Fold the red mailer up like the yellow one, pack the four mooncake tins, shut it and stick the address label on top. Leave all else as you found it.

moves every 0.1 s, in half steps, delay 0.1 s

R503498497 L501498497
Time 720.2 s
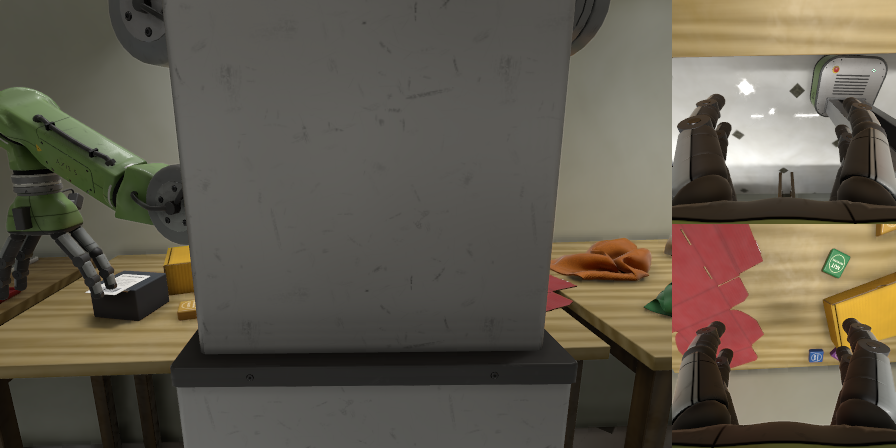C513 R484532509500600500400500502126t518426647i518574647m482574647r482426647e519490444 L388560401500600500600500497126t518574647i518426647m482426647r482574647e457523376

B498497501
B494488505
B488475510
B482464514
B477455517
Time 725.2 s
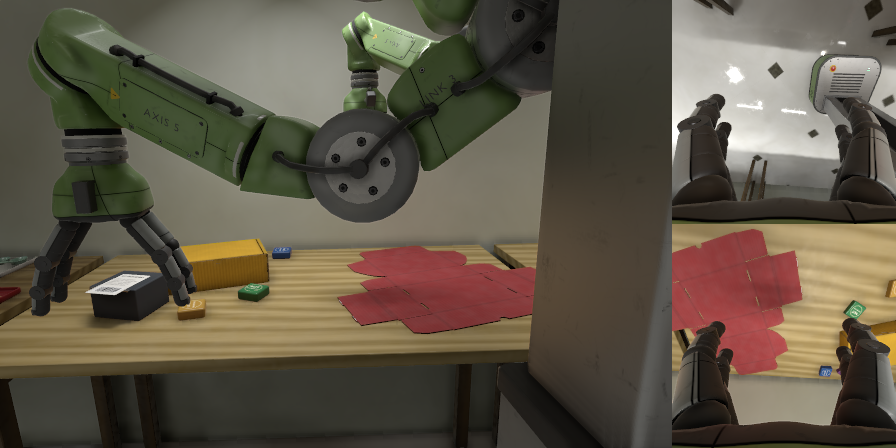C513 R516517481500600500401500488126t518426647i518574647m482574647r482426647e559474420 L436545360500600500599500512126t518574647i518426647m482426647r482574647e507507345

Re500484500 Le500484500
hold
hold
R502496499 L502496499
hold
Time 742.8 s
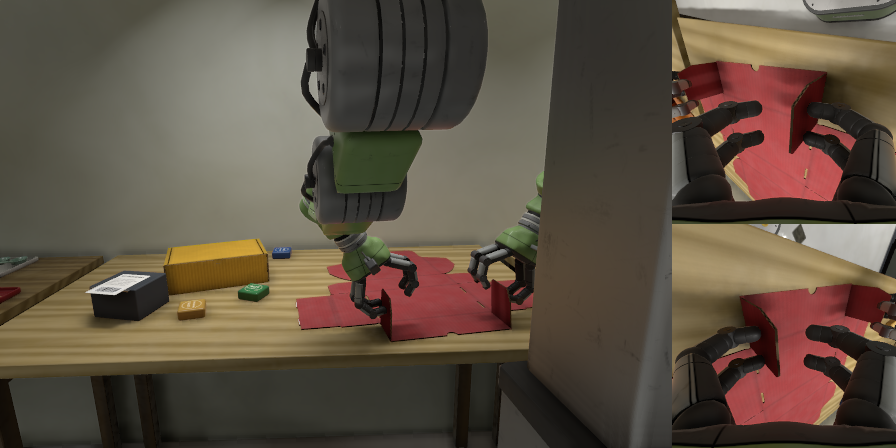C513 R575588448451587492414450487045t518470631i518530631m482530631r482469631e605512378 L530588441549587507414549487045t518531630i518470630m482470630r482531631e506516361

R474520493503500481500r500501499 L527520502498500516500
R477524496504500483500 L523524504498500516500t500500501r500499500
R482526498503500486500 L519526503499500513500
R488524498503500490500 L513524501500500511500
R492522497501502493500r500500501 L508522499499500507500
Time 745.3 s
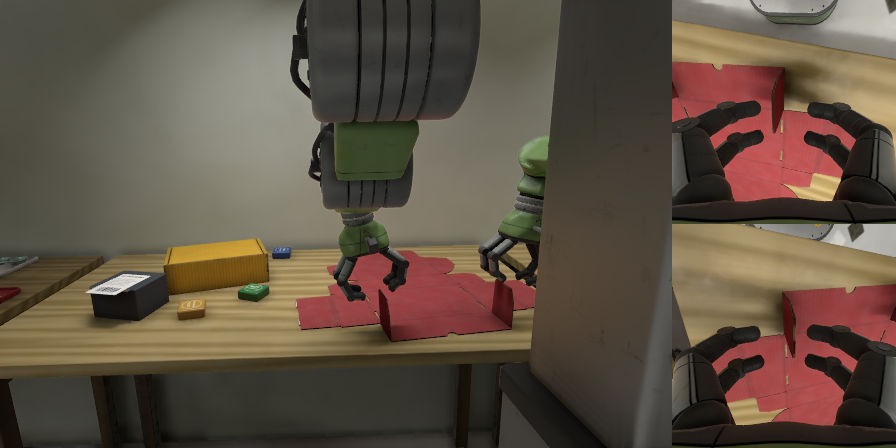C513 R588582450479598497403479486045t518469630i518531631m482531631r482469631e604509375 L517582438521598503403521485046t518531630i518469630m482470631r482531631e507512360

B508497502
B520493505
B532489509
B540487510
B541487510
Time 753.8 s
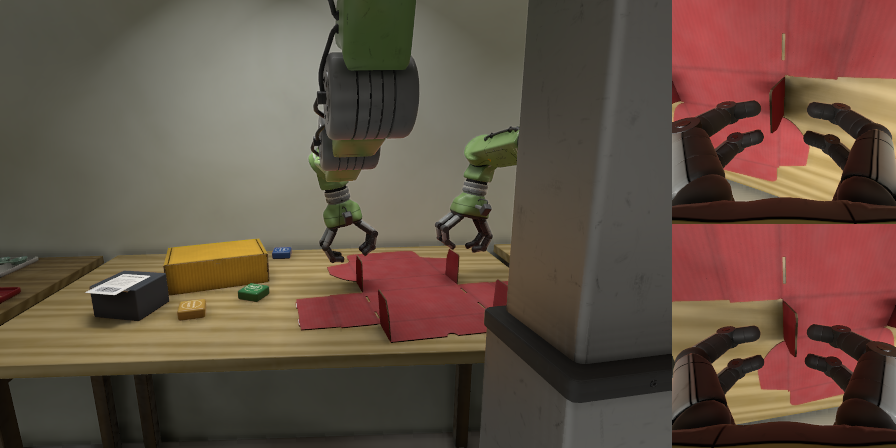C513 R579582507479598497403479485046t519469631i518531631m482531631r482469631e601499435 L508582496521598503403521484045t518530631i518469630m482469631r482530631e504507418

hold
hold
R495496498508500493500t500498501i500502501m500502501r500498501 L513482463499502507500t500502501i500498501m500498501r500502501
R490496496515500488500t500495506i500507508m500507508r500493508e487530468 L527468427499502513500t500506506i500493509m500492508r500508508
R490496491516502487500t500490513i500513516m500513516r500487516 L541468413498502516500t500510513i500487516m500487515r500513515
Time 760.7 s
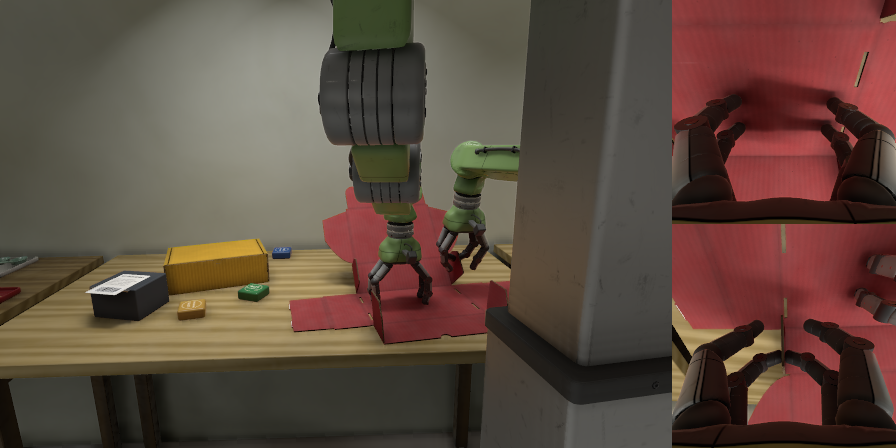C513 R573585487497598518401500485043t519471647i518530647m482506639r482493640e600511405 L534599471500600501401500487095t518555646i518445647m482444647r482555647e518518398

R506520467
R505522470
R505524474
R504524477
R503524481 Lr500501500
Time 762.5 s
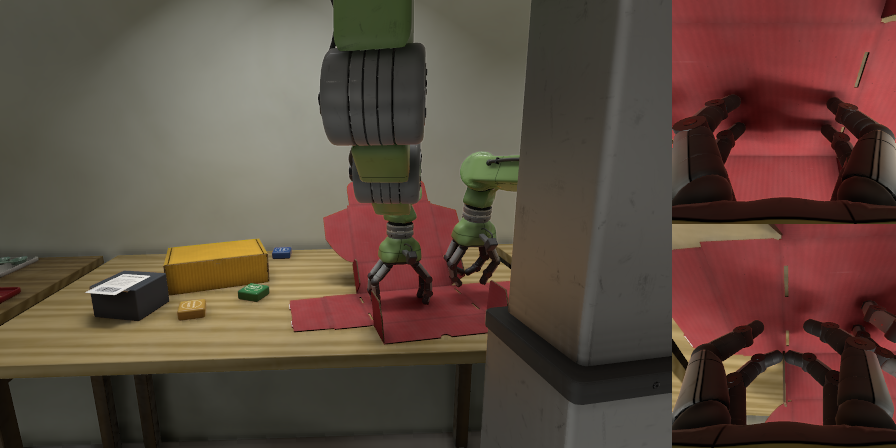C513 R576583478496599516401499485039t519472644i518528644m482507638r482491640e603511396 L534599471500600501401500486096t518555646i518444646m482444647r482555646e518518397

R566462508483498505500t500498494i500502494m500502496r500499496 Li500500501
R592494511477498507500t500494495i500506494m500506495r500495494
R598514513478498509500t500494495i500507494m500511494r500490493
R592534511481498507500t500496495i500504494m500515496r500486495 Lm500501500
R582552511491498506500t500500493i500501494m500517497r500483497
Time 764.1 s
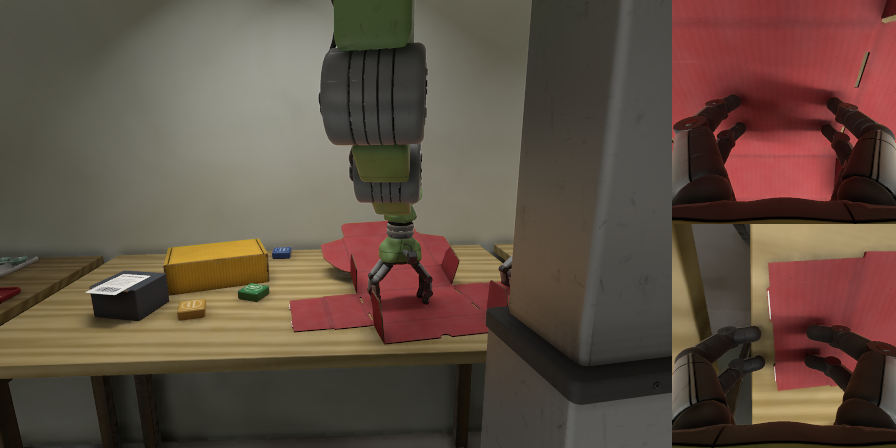C513 R613603482487599498402487483044t519470630i518530631m482531631r482470630e612515412 L534599471500600501401500486095t518555646i518444646m482445646r482556647e518518398

R491504499
R482506498r500499501
R478508498r500499501
R479508496
R485508495 Li500502501
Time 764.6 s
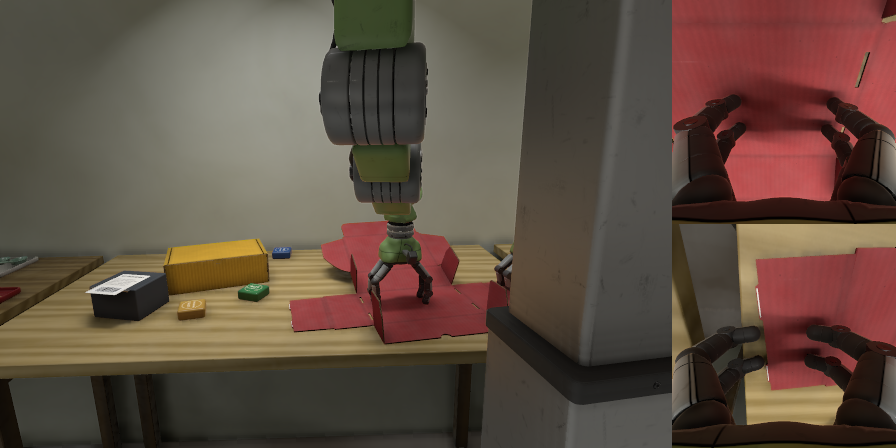C513 R610603483488599498402488483045t519469630i518530631m482531631r482469630e611515412 L534599471500600501401500486095t518555646i518444647m482445646r482556647e518518398

R491506495499500503500t499500501 Lr500500501
R494502496498500505500
R497494497498500512500
R497484499497500519500t500501500i500497499m500497498r500503499
R497474499495500526500t501504499i500494498m500493498r500507498
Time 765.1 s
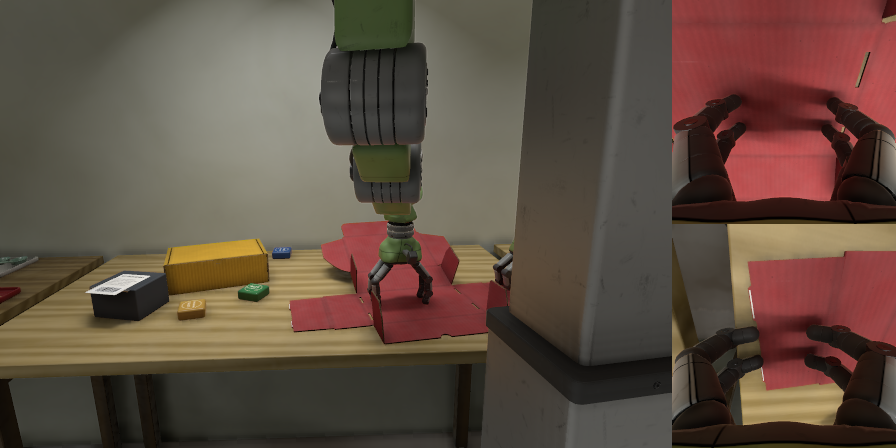C513 R609601482480598497403480483046t518467632i518530630m482530631r482468631e612514412 L534599471500600501401500486095t518555646i518444646m482445646r482556647e518518398

R496468501494500533500
R493466499493500535500t500505498i500495499m500494499r500508498
R490466497494500535500t500505498i500496499m500496499r500508498
R488468496494500535500t500504499i500499500m500499500r500506499 Li500500501r500498500
R483468496494500533500t500502500i500501501m500502501r500504500
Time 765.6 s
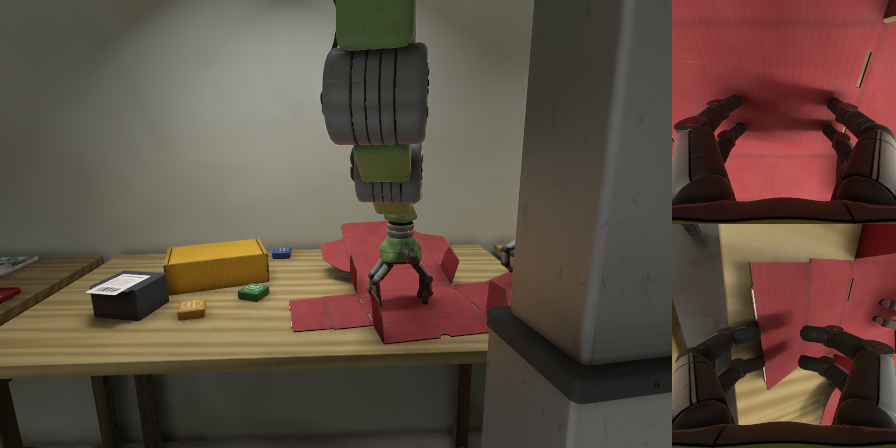C513 R608592482452587492414451485036t518471630i518523628m482523629r482471629e619510418 L534599471500600501401500486094t518555646i518446646m482445646r482557647e518518398

R480470497495500530500i500503501m500503501r500502500e517496517 Lr500497500
R477472496494500528500i500505501m500505501r500501500e513502512
R474474493493500526500t500500501r500500501e511502511 Li500499501
R476480494496500521500e505502507 Lr500496501
Rt500498501i500503501m500504501r500497501
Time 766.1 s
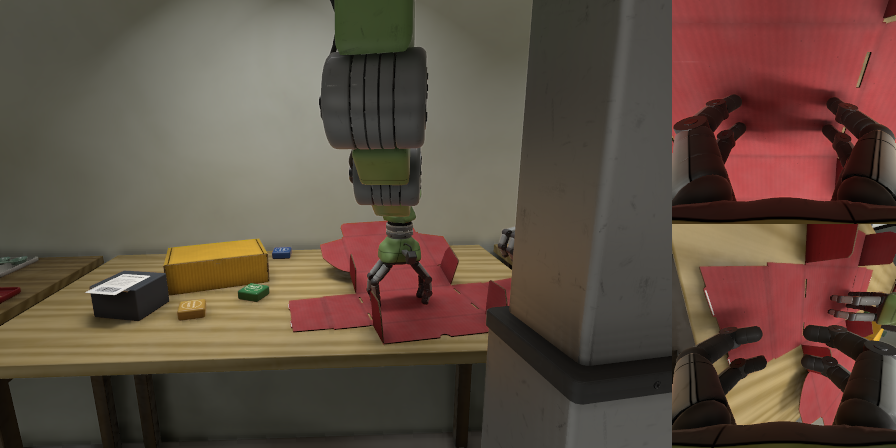C513 R602584481432573489428432488041t518471631i518528630m482527630r482472630e622509420 L534599471501600501401501486095t518555646i518445646m482445646r482556646e518519397

Rt500498500i500503501
hold
Lr500496502
R504506500501500491500
R513514501504500477500
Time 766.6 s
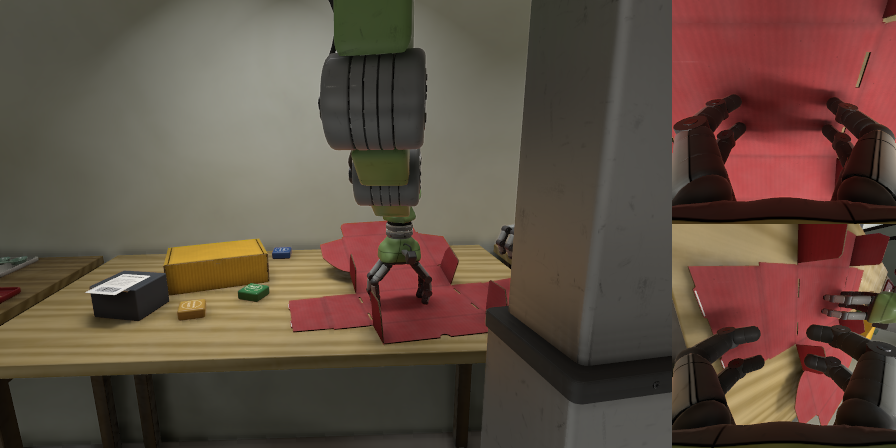C513 R603584481433574489427432488045t518469631i518530631m482530631r482470631e622510420 L534599471500600501401500486095t518555646i518445647m482445646r482556646e518519397

R520520503506500465500
R522522502506498461500
R520524503506498461500
R519526503507500463500
R516532502509500462500
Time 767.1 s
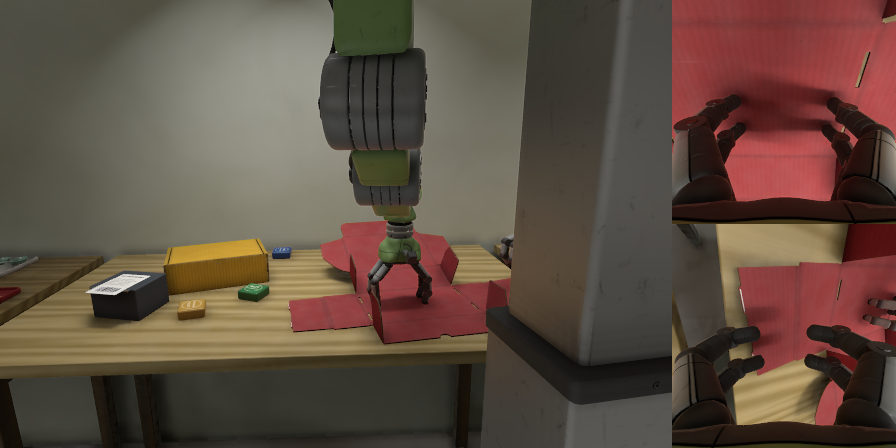C513 R610591482462592493409461485045t518469631i518530631m482530631r482469631e616513414 L534599471500600501401500486095t518555646i518445647m482445646r482556647e518519397

R512538502508500460500 Lr500495501
R504538500506500467500
R502534499504500479500
R499532498502500488500
R498528501
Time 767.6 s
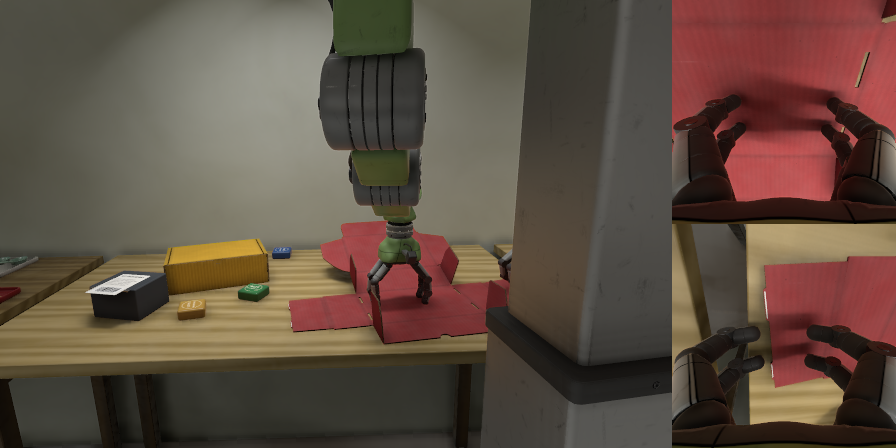C513 R612601482486599498403485483045t518469631i518530631m482530631r482469631e612517411 L534599471500600501401500486095t518555646i518444647m482445646r482556647e518519397

R494522500
R488512498
R483510494500502500500t500502500i500497499m500497499r500503500
R480510493t500504500i500494498m500494498r500506499
R484508493t500503500i500496499m500496499r500504500
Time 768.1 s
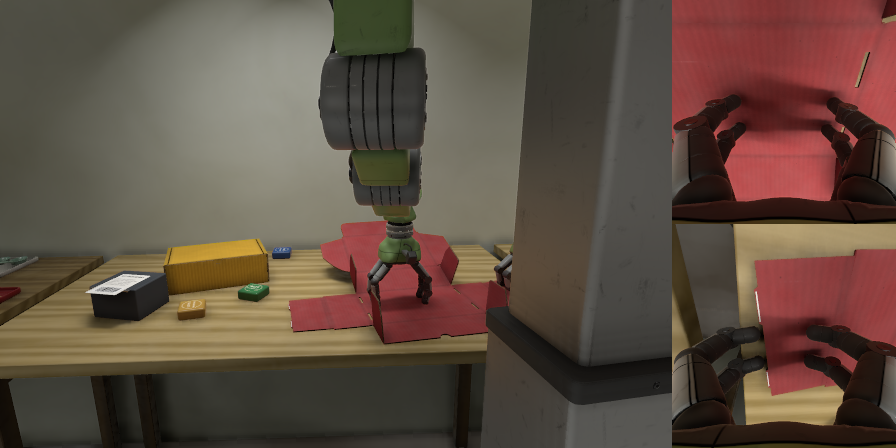C513 R609603482487599499402487484041t518470629i518527629m482527629r482471630e611518410 L534599471500600501401500486095t518555646i518444647m482445646r482556647e518519397

Rt500499501i500499501m500499501r500502501
R492502497498500505500m500501501
R492492497497500510500r500502501
R494484496497500519500i500501500 Lr500494501
R495474498494500528500
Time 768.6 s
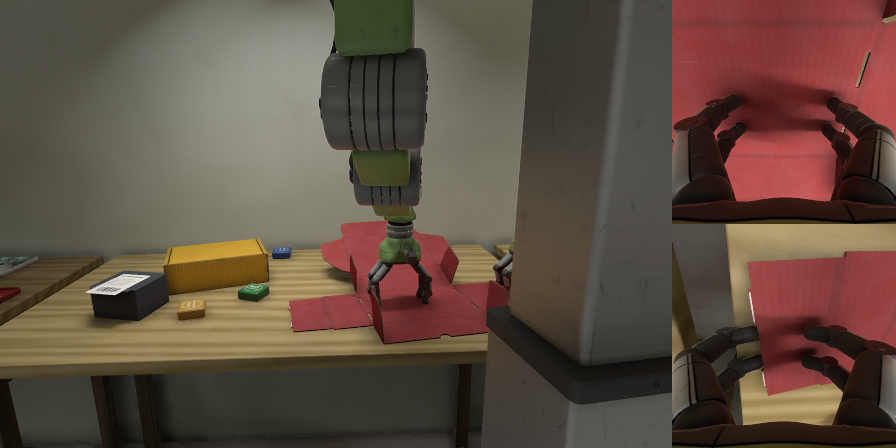C513 R609601482481598497403480484043t518468631i518527631m482527630r482468631e612517411 L534599471500600501401500486095t518555646i518444647m482445646r482556647e518519397

R495470498494500533500t500503499i500499499m500499499r500506498
R495468498493500535500i500498499m500498499
R492466497493498537500i500497499r500506498
R490466497494498535500t500502500i500498500r500504499
R491466499495500532500t500499501i500504501m500505501r500496501
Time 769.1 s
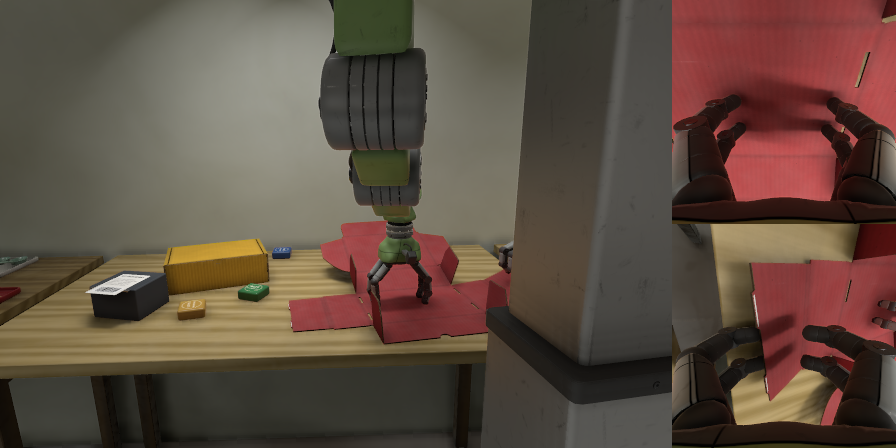C513 R607592481451587492414451485038t518471630i518525629m482526629r482473630e618513416 L534599471500600501401500486095t518555646i518444646m482445646r482556646e518519397

R488466498495500530500i500505501
R483468496496500527500r500495501
R479470496495500526500 Li500501501
R481478497497500519500
Rr500501500
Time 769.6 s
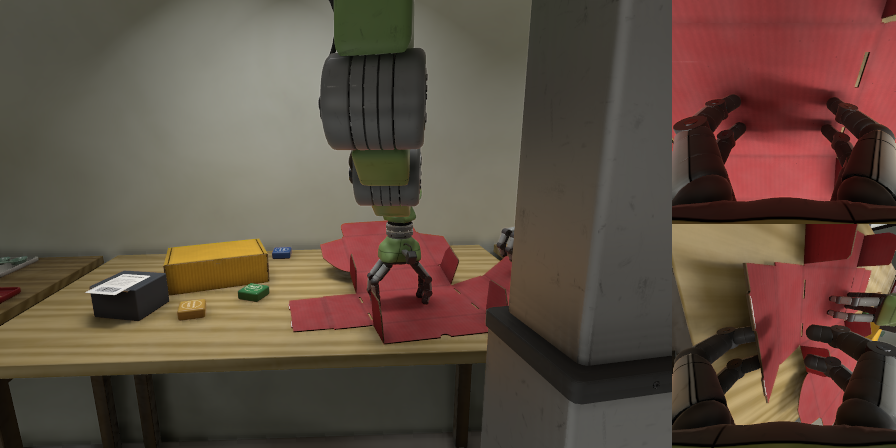C513 R602584481432573489428431488045t518469631i518530630m482530630r482468631e622510420 L534599471500600501401500486096t518555646i518444646m482445646r482556646e518519397

hold
hold
R481498497499500498500 Li500502501
R463492493500500496500r500501500
R453472491500500496500r500502500
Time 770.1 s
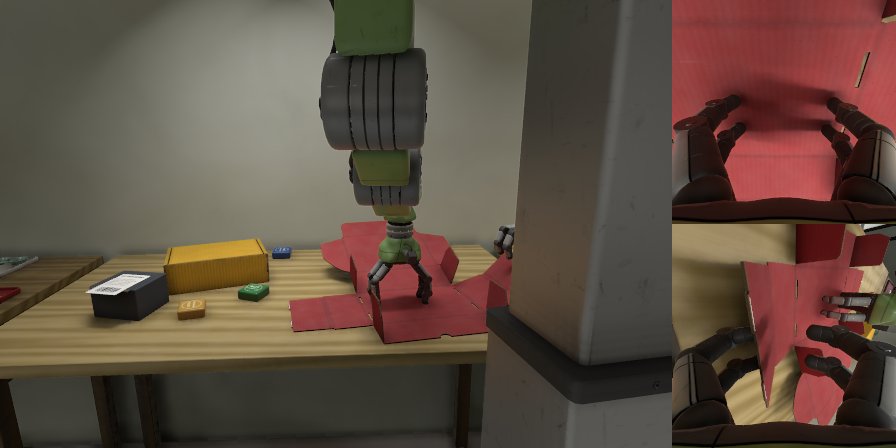C513 R598583480433573489428432488045t518469631i518530630m482530630r482468631e620510418 L534599471500600501401500486095t518555646i518444646m482445646r482556646e518519397

R449452490500500496500
R442448491501500493500
R435452489501500493500
R434460490500500496500t500501499
R435470489499500496500
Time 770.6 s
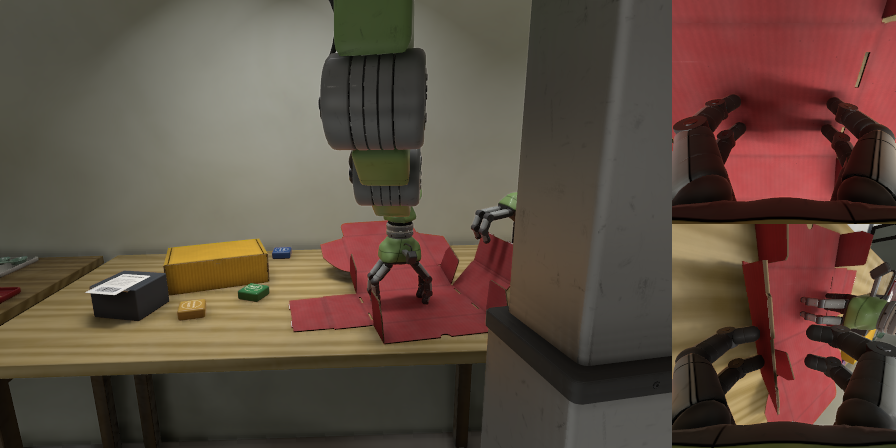C513 R583571477438578490424437487045t518469631i518530630m482531630r482470631e612506409 L534599471500600501401500486096t518555646i518444646m482445646r482556646e518519397

R447482491501498497500
R465488494501498497500t500501500
R500476500500500496500
R533462506501500493500 Li500503502r500494502
R549456509501500491500t500500501
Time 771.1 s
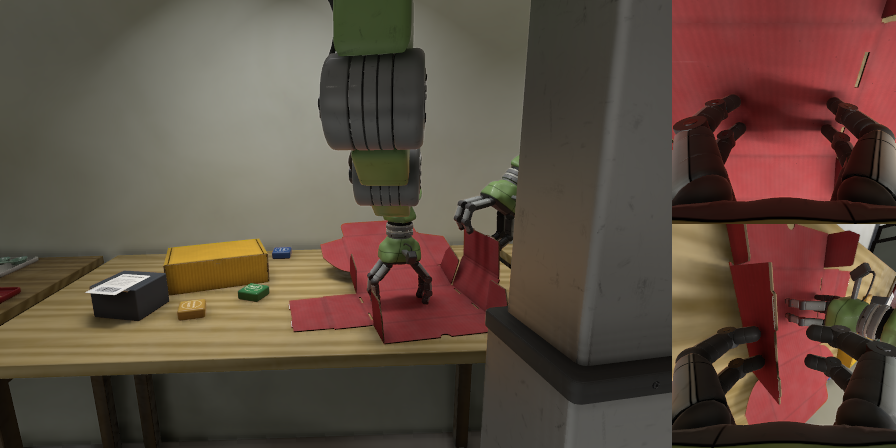C513 R579564477442581491420441486044t518470630i518530630m482531630r482470631e610503407 L534599471500600501401500486096t518555646i518444646m482445646r482555646e518519397

R546458508501500491500r500500499
R527474504r500499500
R509492501 Li500503501
hold
hold
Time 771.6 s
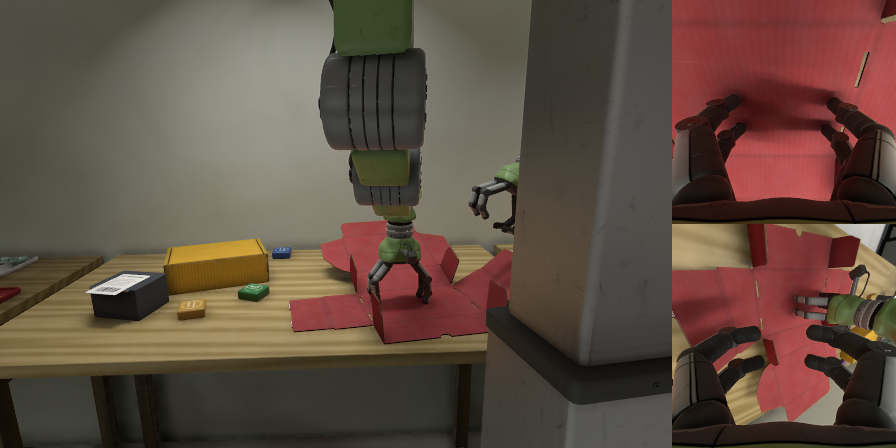C513 R585558478445583491418444486044t518470631i518530630m482531630r482469631e611500407 L534599471500600501401500486096t518555646i518444647m482445646r482555647e518519397

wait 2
R494512485501500487500t500496503i500505505m500505505r500495505
R487522468504500473500t500492509i500510512m500510512r500490512e483524457 Li500504500r500495500e500504500
R484526461506500465500t500485515i500511514m500510514r500490514
R484526461506500465500i500511511m500510511r500490511
R486528460506500467500i500506506 Li500504501
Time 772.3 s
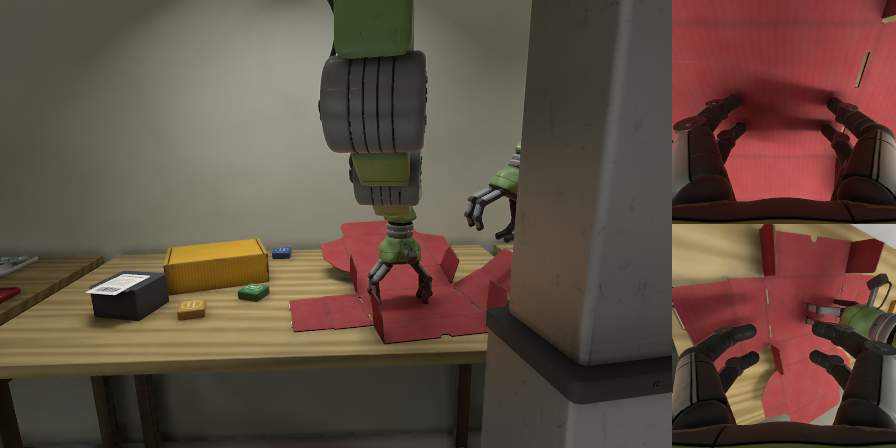C513 R584563471463593494409462485067t518458643i518541643m482541643r482459643e608504397 L534599471500600501401500486096t518555646i518444646m482445646r482556646e518518397

R488532453506500467500
R489538440505500468500
R489542429503500471500 Lm500500501r500495502
R491550424503500475500
R493554428503498480500 Li500505502
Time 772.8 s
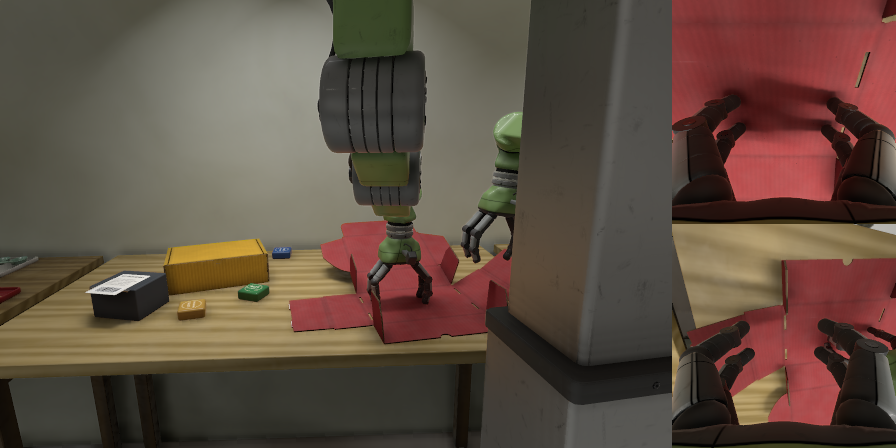C513 R582573456491600499402491484076t518454647i518546647m482545646r482454647e609507381 L534599471500600501401500486096t518555646i518444646m482445647r482555646e518518397

R495556448501498487500
R497554475501500493500
R499554492
R499552498 Li500505501
R500532500 Lm500499499
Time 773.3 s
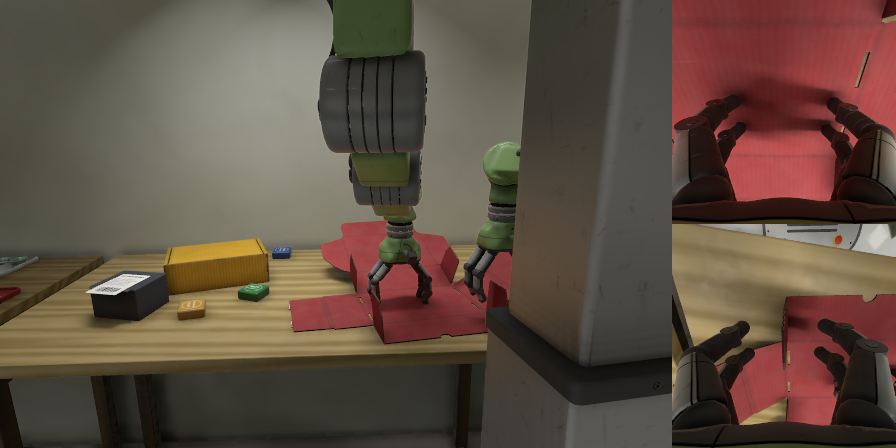C513 R581588446501600500401501483076t518454647i518546647m482545646r482454647e610511377 L534599471500600501401500486096t518555646i518444647m482445647r482555647e518518397

R498510501
hold
hold
Rt500510500i500490500m500491500r500510500
Rt500525501i500485501m500484500r500516500
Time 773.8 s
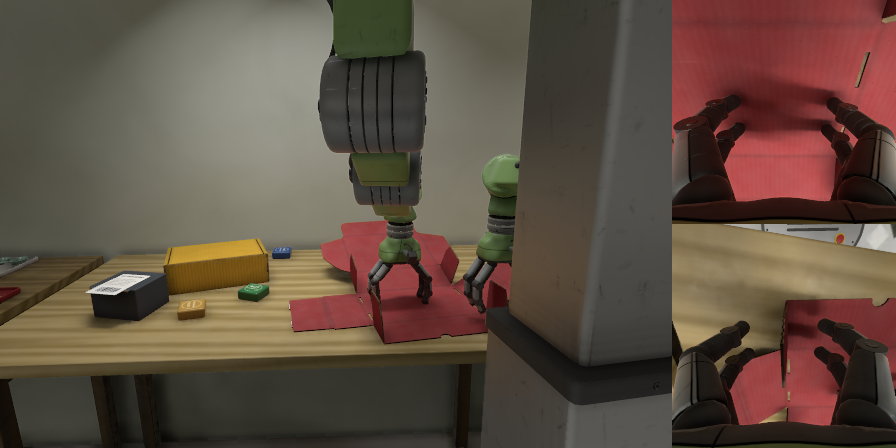C513 R581591446500600500401500483067t518459647i518542647m482542647r482458647e610512377 L534599471500600501401500486095t518555646i518444647m482444646r482556647e518518397

Rt500524501i500480498 Li500506501m500501500
Rt500523499i500480497
Rt500523496i500480495
R500500500i500481494
Ri500482493
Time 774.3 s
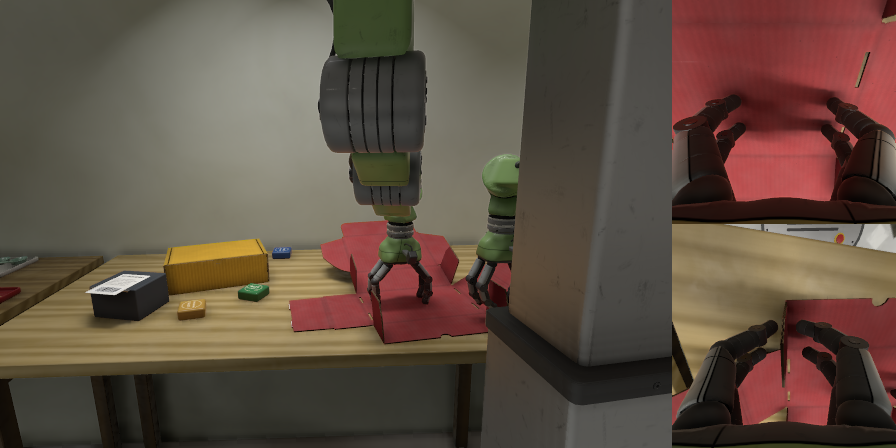C513 R581591446500600500401500483002t518495644i518513642m482530647r482470647e610512377 L534599471500600501401500486095t518555646i518444646m482445646r482556647e518518397

Rt500504499i500484493
Rt500504499i500484492
Rt500507498i500483490
Rt501510496i500483490 Lr500494500
Rt501513494
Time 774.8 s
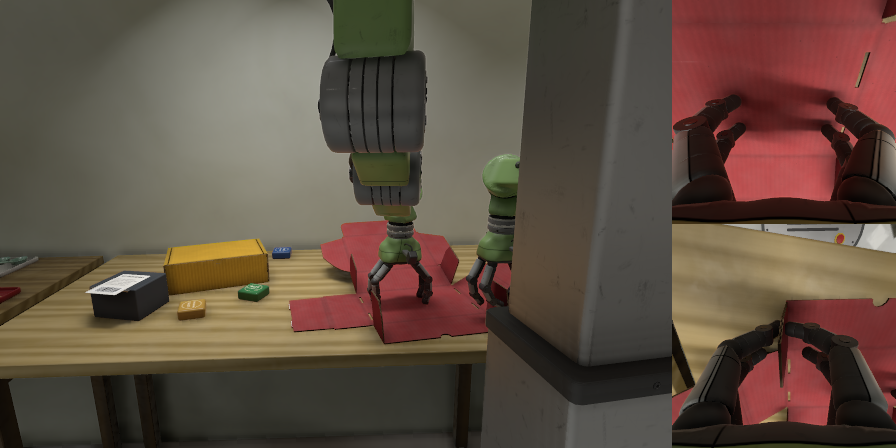C513 R581591446500600500401500483000t518494646i518507640m482530647r482470647e610512377 L534599471500600501401500486095t518555646i518444646m482445646r482556647e518518397

Rt501515493i500484490
Rt500517491 Lr500494501
R498500501 Li500506502
hold
Lr500494502
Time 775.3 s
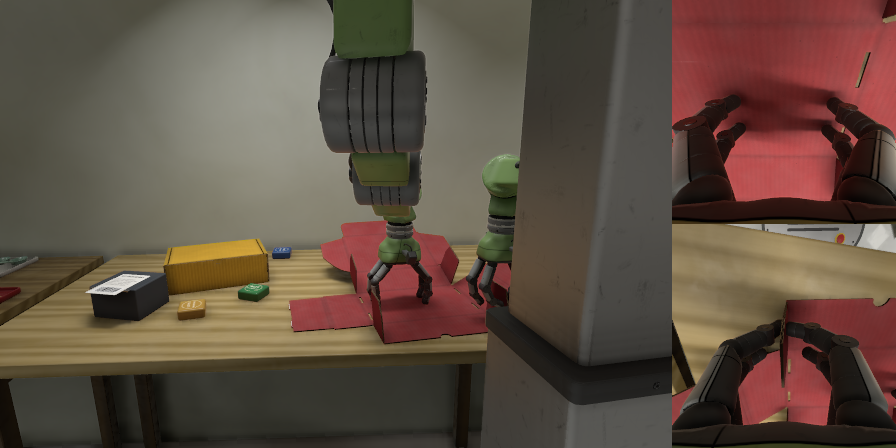C513 R581591446500600500401500483000t519495645i518508640m482530647r482470647e610512377 L534599471501600501401501486095t518555646i518444647m482445646r482556646e518518397

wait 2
R497492508
R493484516e494502511 Li500506501
R493478524e492510518 Le501506497
R493476531
R491478538
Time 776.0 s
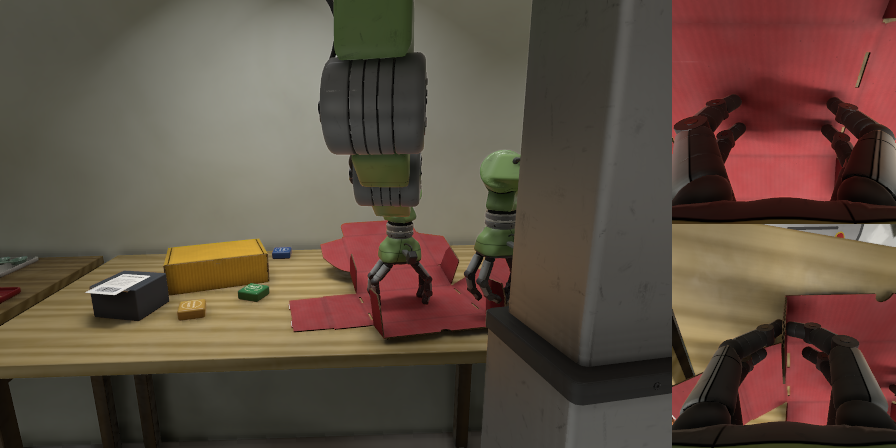C513 R580588449500600500402500483000t519495645i518508640m482530647r482470647e609513380 L534599471500600501401500486095t518555646i518444647m482445646r482556647e518519397

R489480543
R489484543 Lr500493501
R490488545
R490494545
R489500543
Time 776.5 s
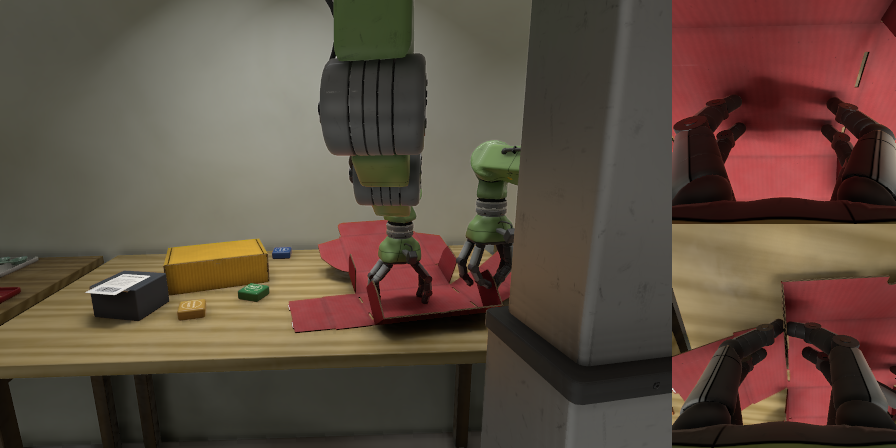C513 R578584460501600500402501483000t520495645i518508640m482530647r482470647e605512390 L534599471500600501401500485095t518555646i518445646m482445646r482556647e518519398

R490508539
R493512535 Li500506502
R493516531t498503498
R494520528t497505497
R497520520t497507495
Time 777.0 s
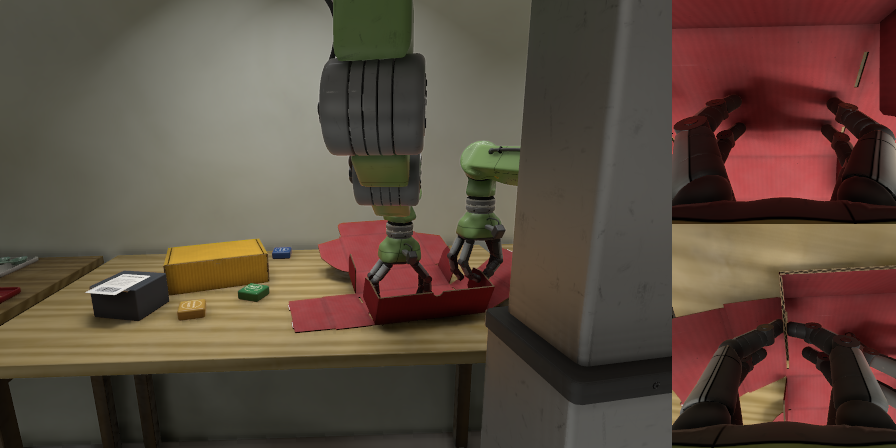C513 R576586469501600500402500483000t519493646i518507639m482530647r482470647e602513398 L534599471500600501401501485095t518555646i518444647m482445646r482555647e518518398

R497516514t497513493
R499510507t498518491
Rt500522490
hold
Li500506501r500494502
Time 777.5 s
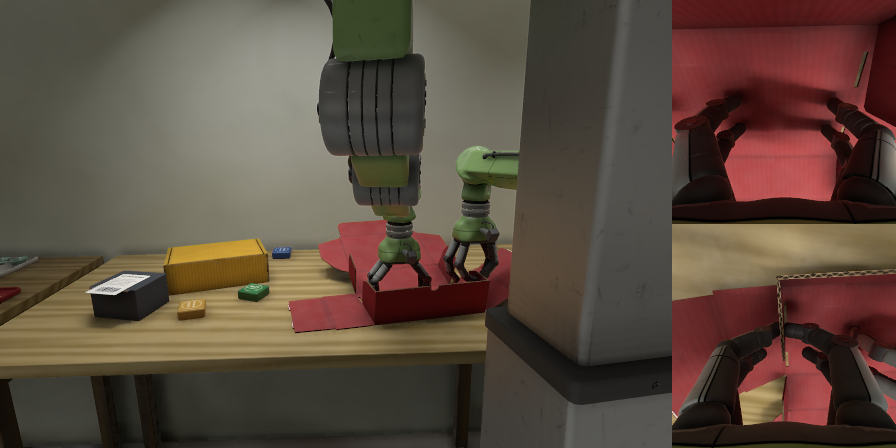C513 R576588471501600500401501483000t517494645i518507638m482530647r482470647e602514400 L534599471500600501401501485095t518555646i518444647m482445646r482555646e518518398

hold
L500516489t500497500i500505500m500504500r500494501
R503508503 L500496494498500501500t500495500i500508500m500506500r500491500
R504508505 L497468499500500500500i500510500m500506501r500490500
R504508505 L495430509500498500500i500505500m500506501r500496500
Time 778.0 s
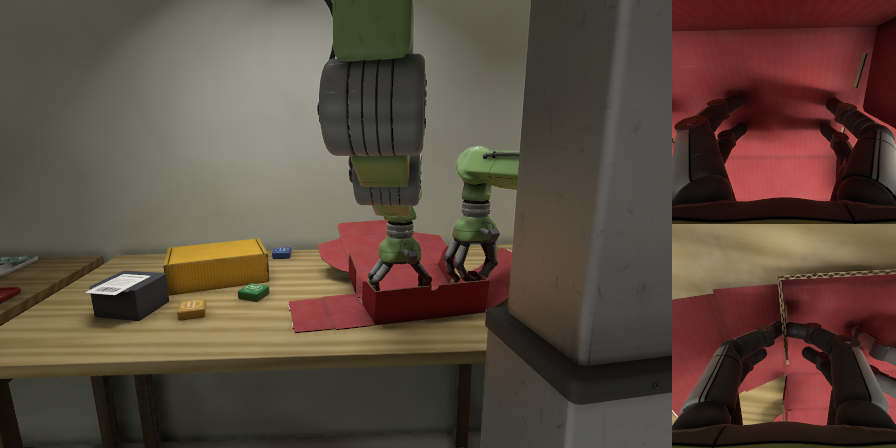C513 R576589472501600500401500483000t518495645i518508638m482530647r482470647e602514401 L533596471500600501401500485084t518551646i518451647m482449646r482548647e518518397

R503508503 L487408510498494501500t500498501i500503500m500505501r500497500
L462418507498494501500m500504500
L433438505t500497500
L413464504498498501500t500496500i500501500
L408486507i500506500m500505500r500495500
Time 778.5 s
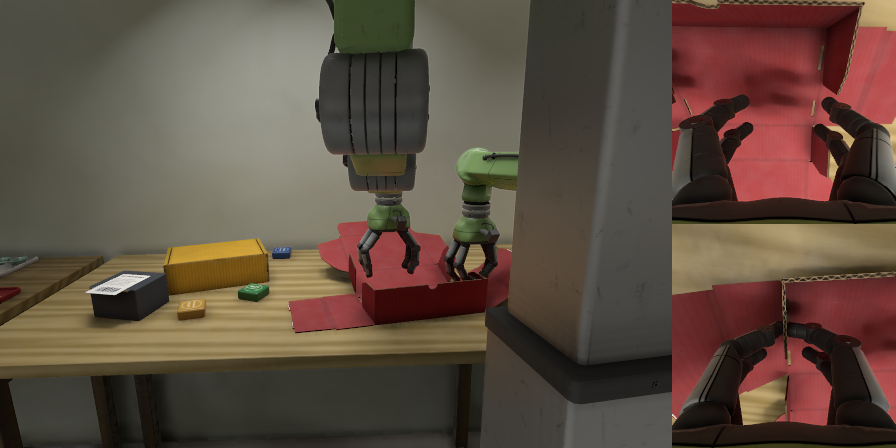C513 R576589473500600500401500483000t518495645i518508638m482530647r482470647e601514401 L523578473500600501402500482079t518548647i518454647m482454647r482546647e514512396

L433508520t500491500i500516499m500515499r500485499
L463524536t501500500i500502500m500501500r500499500
L484532545t500501500i500496500m500496500r500504500
L492532544t500503500i500491500
L498520527m500495500
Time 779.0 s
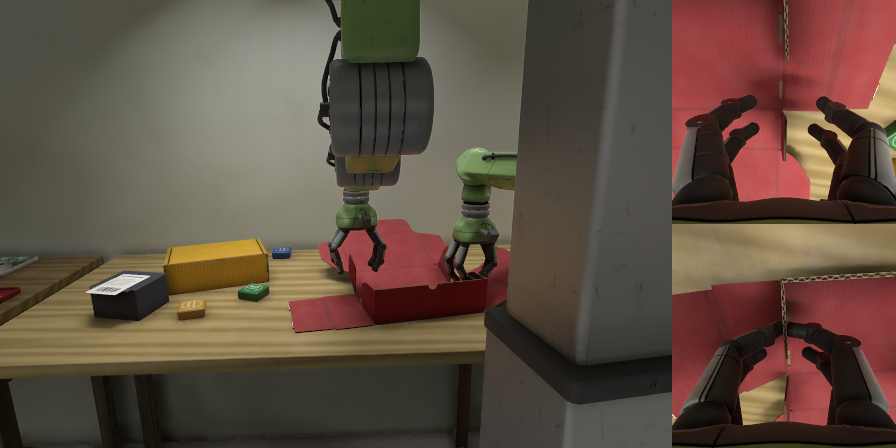C513 R576589473500600500401500483000t518495645i518508638m482530647r482470647e601514401 L509583481500600499402500481071t518545647i518458647m482458647r482542647e511512407

hold
L501500497
hold
hold
hold
